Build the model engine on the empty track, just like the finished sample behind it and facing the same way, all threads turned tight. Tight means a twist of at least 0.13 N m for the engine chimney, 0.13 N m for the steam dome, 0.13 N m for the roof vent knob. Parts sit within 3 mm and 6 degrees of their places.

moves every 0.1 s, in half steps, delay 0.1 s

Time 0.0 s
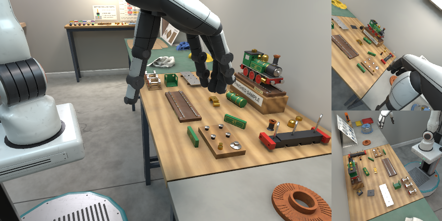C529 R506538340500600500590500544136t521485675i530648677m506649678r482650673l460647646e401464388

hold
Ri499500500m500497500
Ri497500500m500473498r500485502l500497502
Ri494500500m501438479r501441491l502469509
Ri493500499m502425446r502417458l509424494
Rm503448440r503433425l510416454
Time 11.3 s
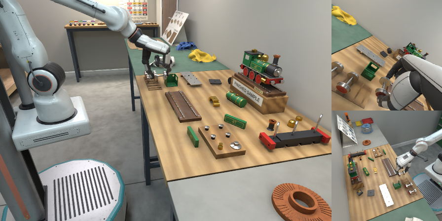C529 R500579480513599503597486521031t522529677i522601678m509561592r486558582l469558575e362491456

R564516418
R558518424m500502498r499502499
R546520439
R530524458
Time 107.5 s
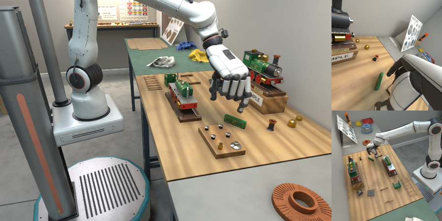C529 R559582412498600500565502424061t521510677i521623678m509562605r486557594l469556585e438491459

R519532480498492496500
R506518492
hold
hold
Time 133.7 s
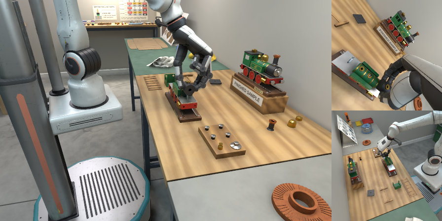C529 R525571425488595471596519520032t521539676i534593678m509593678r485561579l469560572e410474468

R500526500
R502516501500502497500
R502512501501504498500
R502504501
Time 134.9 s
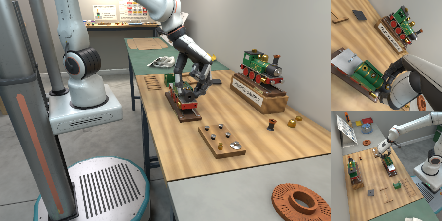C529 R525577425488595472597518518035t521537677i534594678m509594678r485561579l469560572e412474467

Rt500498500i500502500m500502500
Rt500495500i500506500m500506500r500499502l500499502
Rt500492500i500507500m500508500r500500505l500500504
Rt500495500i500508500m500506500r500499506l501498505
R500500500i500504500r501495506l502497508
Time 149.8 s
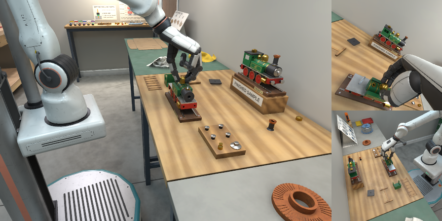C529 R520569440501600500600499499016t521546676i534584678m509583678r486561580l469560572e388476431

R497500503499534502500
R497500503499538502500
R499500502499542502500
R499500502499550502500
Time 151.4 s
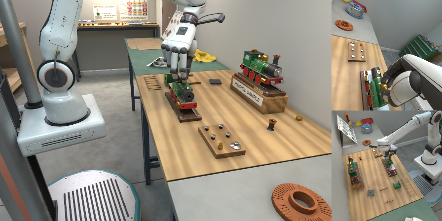C529 R521569440501600499436500423016t522546676i534584678m508583678r486561580l469560572e443482442

R501500498502600501500
R501500498503600500500
R503500497503598500500
R501500496503588500500
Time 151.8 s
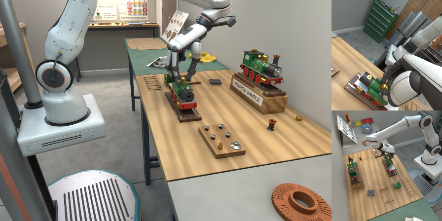C529 R521569440500600499401500488016t522546676i534584678m508583678r486561580l469560572e453487437

R500498497503574500500
R500498497503556500500
R500500497501532498500
Rt500513497i498492498m500492497
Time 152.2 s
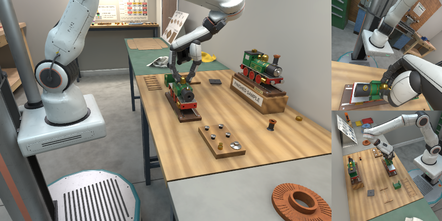C529 R521569440499600499407499537015t522546676i534584678m508582678r486561580l469560572e453487432

R500498497
hold
Rt501510497i499494498m500494498
Rt500503499i500498499m500498499
Rt500499500i500501500m500500499
Rt500499500i500501500m500501500
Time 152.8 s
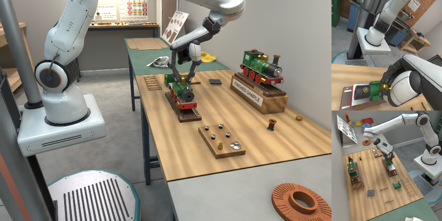C529 R521569440500600500408500538019t522545677i534586679m508584678r486561580l469560572e453487432

Rt500498500i500502500m500502500
Rt500497500i500502500m500502500
R498500499t500495500i499507500m500507500r500499502l500499502
Rt500495500i499508500m500510500r500496504l500500504
Rt500498500i500505500r500498508l500499505
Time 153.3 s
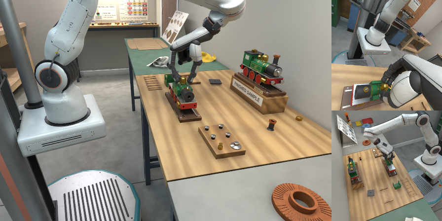C529 R521569440500600500408500538028t522541677i534591679m508590678r486560581l468559573e453487432

Rm500502500r500499506l501497508
R497498500500496500500r500500504
R497498500500480500500r500500503l501499503
R498498499500458500500r500500503l501500502
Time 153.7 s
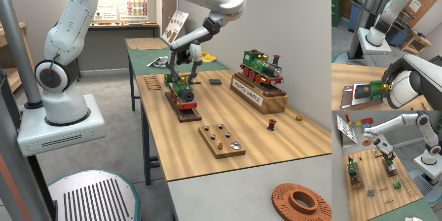C529 R521569440500600500405500532033t522539677i534594679m508594678r486557589l469556582e453487433

R500498500500436500500r500500503l501500502
R499498502500418500500r500500503
R497498503497408500500r500500503l500499501
R497498503497402500500
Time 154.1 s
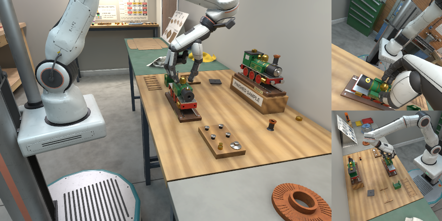C529 R521569440500600501401501484033t522539677i534594679m508594678r486557592l470556584e453487437

R497496500497398500500
R497496500497400500500
R497496500498400499500
R497498500500398500500
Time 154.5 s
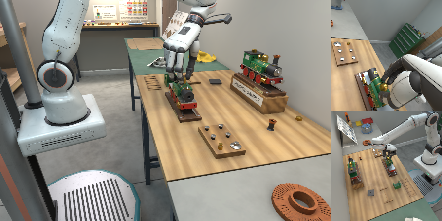C529 R521568440500600500439500421033t522539677i534594679m508594678r486557594l469555584e443482442

R497498500498398499500
R497498500498400499500
R496496499498400499500
R496496499500400497500
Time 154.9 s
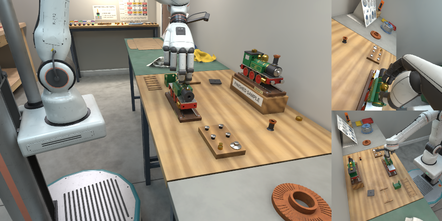C529 R521568440500600500521500402033t522539677i534594679m508594678r486557594l469555584e417474436

R497498500501404498500
R496498499501408498500
R496498499501416496500
R496498499501424496500
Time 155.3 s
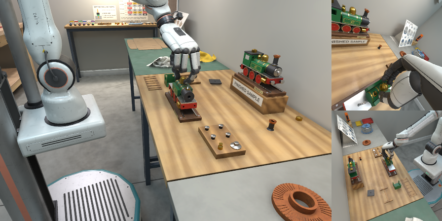C529 R520569440499600499579500439033t522539677i534594679m508594678r486557594l469555584e397474429

R498498499503436497500
R500498497503446497500
R500498497501454498500
R500498497501460498500
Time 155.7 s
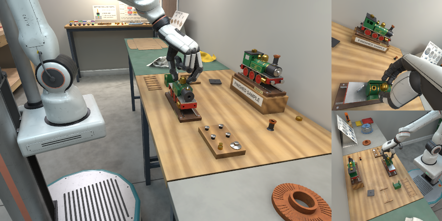C529 R520569440500600499597500474033t522539677i534594679m508594678r486557594l469555584e390475429

R500498497503466497500
R500498497503468497500
R498498499501470498500
R500500500500470500500
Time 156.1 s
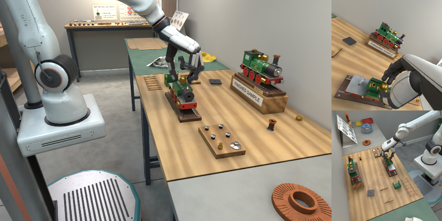C529 R520568440501600499600499503033t522539677i534594679m508594678r486557594l469555584e388476431

R501500498502470501500
R500500497503468500500
R500500497503466500500
R500500500500466500500
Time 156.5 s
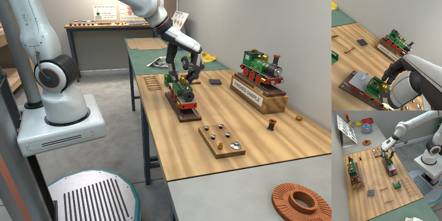C529 R520569440501600500596499528033t522539677i534594679m508594678r486557594l469555584e391475433

R500498500500462500500
R498500499503458500500
R501500498503454500500
R501500498500450500500
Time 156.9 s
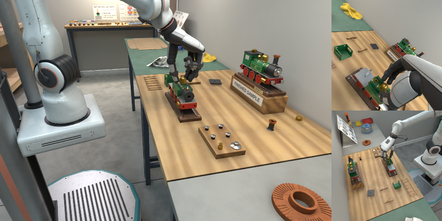C529 R520568440501600500585499552033t522539677i534594679m508594678r486557594l469555584e396474433

R500500497500444500500
R500500497500440503500
R500500497500432503500
R501502498500428503500
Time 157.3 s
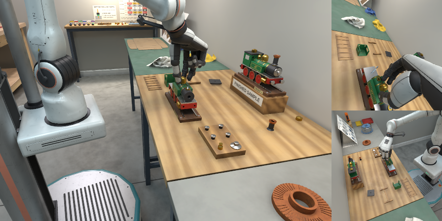C529 R520568440502600500555499584033t522539677i534594679m508594678r486557594l469555584e408474431

R501502498500424503500
R500502497500420503500
R498502499499420504500
R500502500499422504500
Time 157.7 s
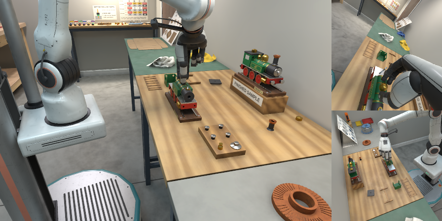C529 R521568440502600500499500600033t522539677i534594679m508594678r486557594l469555584e426476427

R500502500499432504500
R498502499499446504500
R498502499497472503500
R498500499497492503500
